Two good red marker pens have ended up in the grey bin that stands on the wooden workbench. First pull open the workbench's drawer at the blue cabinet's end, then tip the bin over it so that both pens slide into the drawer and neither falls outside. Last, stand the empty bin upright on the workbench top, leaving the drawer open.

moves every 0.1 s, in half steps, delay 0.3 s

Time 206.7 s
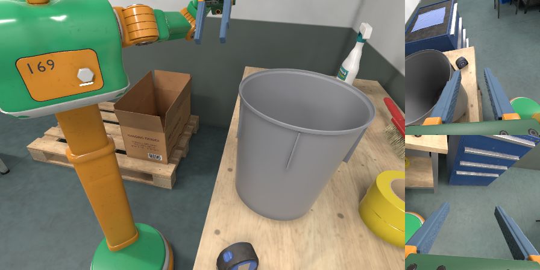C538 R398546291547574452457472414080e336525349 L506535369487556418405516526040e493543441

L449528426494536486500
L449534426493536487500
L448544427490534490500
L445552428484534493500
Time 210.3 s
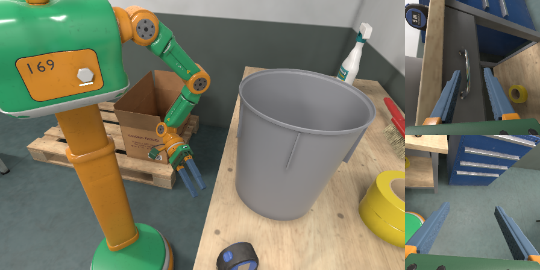C538 R398546291547575452457472414080e336525348 L505640359549536420455588512040e500574413

hold
L503502500
hold
L514504491
L542512477
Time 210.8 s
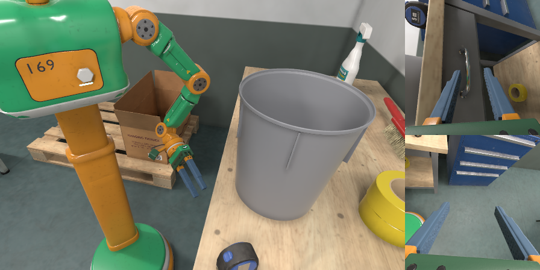C538 R398546291547574452457472414080e336525348 L505640359550536421455588511040e499575413

L559518462
L554518458501500501500
L543518458
L532518458
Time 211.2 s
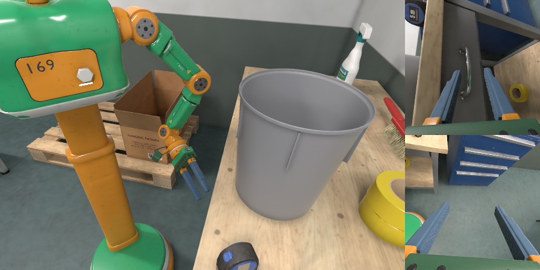C538 R398546291547574452457472414080e336525348 L510641356550536421455588511040e500575411

L521516467500500500469
L510508484
hold
L499502501501500501500
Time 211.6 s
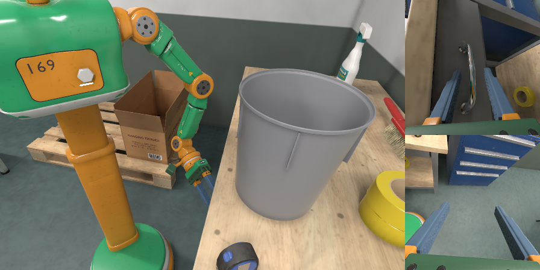C538 R398546291547574452457472414080e336525348 L520645347549536421455588512040e501576406

L490502504
L470502508500500503496
L451502514502500507500
L437502517502500510500
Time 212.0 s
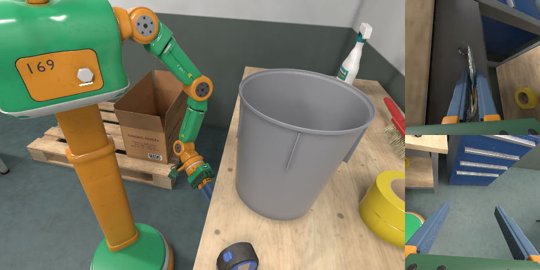C538 R398546291547574452457472414080e336525348 L521646345549536421455588512012e501576404

L425502520500502514500
R490500504 L416500524503502523500
L409500526505502527500
L404498527502500527500
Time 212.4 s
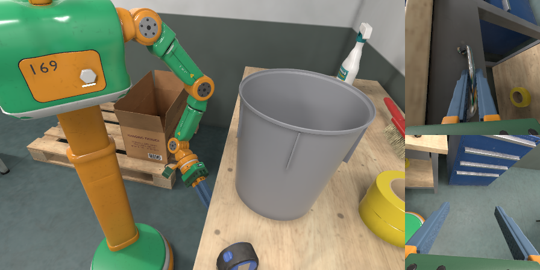C538 R399546290546575453458472414080e336525349 L515646346549539422452587513012e500576406

L400496529502500527500
L396494530503500525500
L395492532503500525500
L393492533503500525500
